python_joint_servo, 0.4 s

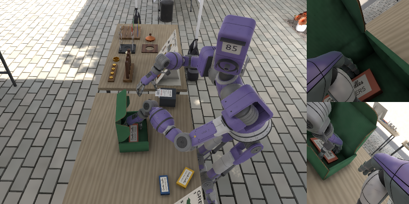R joints 31 61 2 131 59 -79 20, 431 -281 159, 0 0 -100, 96 28 0, 96, tips 15 -12 123, 21 106 124, 4 106 125, -12 106 122. L joints 72 -1 -64 79 9 -81 60, 543 -109 20, 0 -1 -100, -100 6 0, 71, tips 15 -4 125, 21 -90 125, 4 -90 126, -13 -90 122. Torso joints 429. Base. Camera 574 856 1108, -12 -73 -67, -99 14 1
right.servo_j([0.545, 1.064, 0.036, 2.284, 1.028, -1.387, 0.343])
right.gripper.move(0.096)
right.move_thumb(0.015, -0.012, 0.123)
right.move_index(0.021, 0.106, 0.124)
right.move_middle(0.004, 0.106, 0.125)
right.move_ring(-0.012, 0.106, 0.122)
left.servo_j([1.255, -0.010, -1.117, 1.378, 0.158, -1.421, 1.047])
left.gripper.move(0.071)
left.move_thumb(0.015, -0.004, 0.125)
left.move_index(0.021, -0.090, 0.125)
left.move_middle(0.004, -0.090, 0.126)
left.move_ring(-0.013, -0.090, 0.122)
torso.move(0.429)
base.move(0.000, 0.000, 0.000)

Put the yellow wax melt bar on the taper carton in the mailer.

right.servo_j([0.548, 1.063, 0.034, 2.285, 1.026, -1.389, 0.345])
right.gripper.move(0.095)
right.move_ring(-0.012, 0.107, 0.122)
left.servo_j([1.283, 0.046, -1.071, 1.523, 0.221, -1.515, 0.980])
left.gripper.move(0.076)
left.move_thumb(0.015, -0.002, 0.125)
left.move_index(0.021, -0.092, 0.125)
left.move_middle(0.004, -0.093, 0.126)
left.move_ring(-0.013, -0.093, 0.122)
